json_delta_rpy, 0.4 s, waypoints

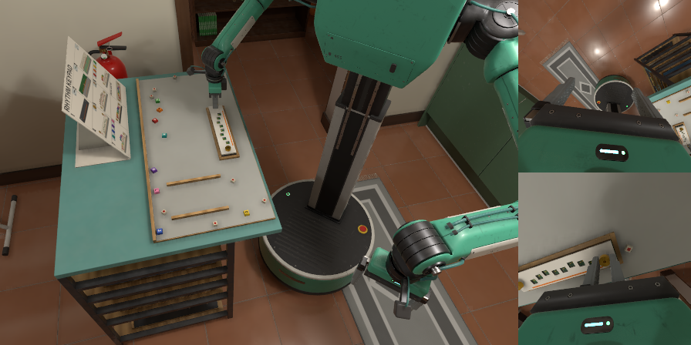R 83 -542 64, 1 0 -100, -83 -56 -1, 20. L 630 246 303, 0 0 -100, 0 -100 0, 110. Base. Camera 1039 115 1063, -57 -26 -78, -48 87 6

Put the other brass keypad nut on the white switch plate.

{"right": {"position": {"x": -6.4, "y": -2.7, "z": -5.2}, "rotation": {"roll": 0.9, "pitch": 1.0, "yaw": 0.0}, "grip": 0.10}, "left": {"position": {"x": -0.1, "y": 0.1, "z": 0.1}}}
